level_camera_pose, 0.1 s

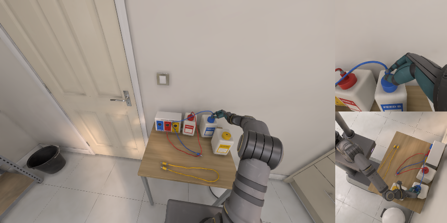R 310 503 581, -73 60 34, 38 -6 92, 1, tips 14 31 104, 13 52 106, 6 38 53. Base. Camera 699, 0 62 78, 100 0 0
R578626395427560534538494592001t500500500i500500500m500500500 B500500500

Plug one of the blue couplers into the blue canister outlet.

R578626395427560533538494592000t501500500i500499500
